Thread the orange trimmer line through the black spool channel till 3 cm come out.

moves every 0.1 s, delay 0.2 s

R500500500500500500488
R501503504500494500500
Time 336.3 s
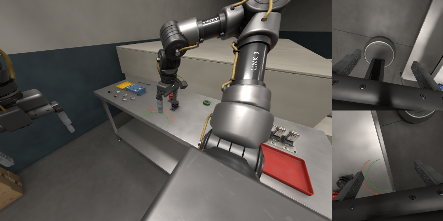C537 R501578363500600500442500419110e560491349 L420559293500600500558500582110e420481226

R502507510500486500475
R504514518500475500500
R506519525500464500485
R507523531500456500500
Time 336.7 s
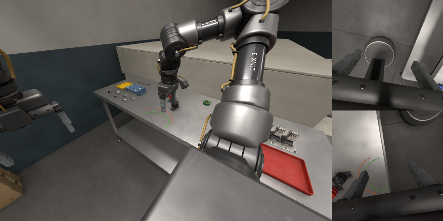C537 R502581368500600500460500409085e560493351 L420559293500600500558500581110e420481226

R507524533501453500488
R508526534501451500500
R507525533501452500488
R507525533501452500500
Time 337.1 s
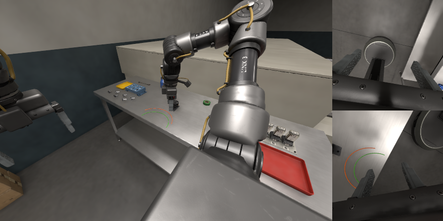C537 R505591381500600500526500403061e558499356 L420559293500600500558500581110e420481226

R507526532501452500488
R507530530501454500500
R506535527500455500500
R505541522500459500500
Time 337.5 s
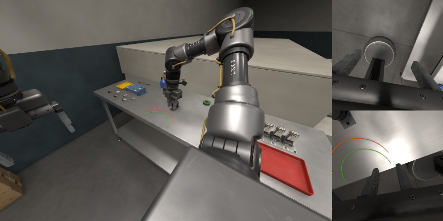C537 R508603395500600500582500443036e552504361 L420559293500600500558500581110e420481226

R503545516501465501500
R502543509501473501500
R500533503501482500500
R499520500501490500500
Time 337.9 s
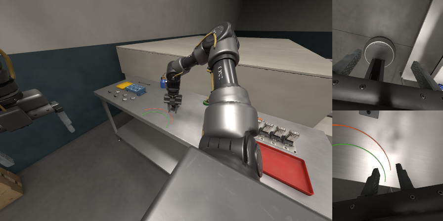C537 R509621402500600500600500491036e546513367 L420559293500600500558500581110e420481226

R499508499
hold
hold
R500501500500500500479
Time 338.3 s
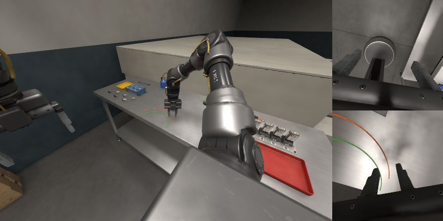C537 R509626402500600500600500500036e545515369 L420559293500600500558500581110e420481226

R500510499
R500519499
R500521499
R500517500
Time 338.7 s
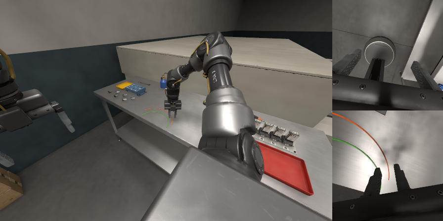C537 R509631402501600500600499500015e544518371 L420559293500600500558500581110e420481226

R500509500
hold
hold
hold
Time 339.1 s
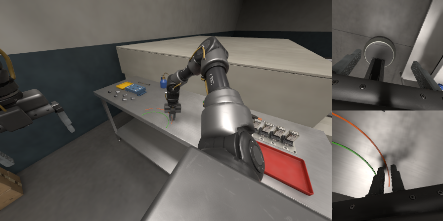C537 R509635402500600501600500500015e543521372 L420559293500600500558500581110e420481226

R501501500
R501499500500500500485
hold
R500499499
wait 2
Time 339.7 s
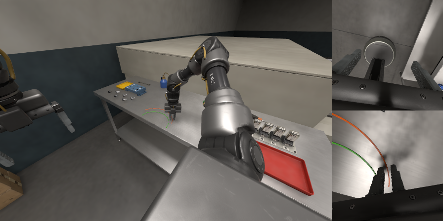C537 R509634402500600500600500500006e543521371 L420559293500600500558500581110e420481226

hold
hold
hold
R500490500500501500500
R501477501500502500500
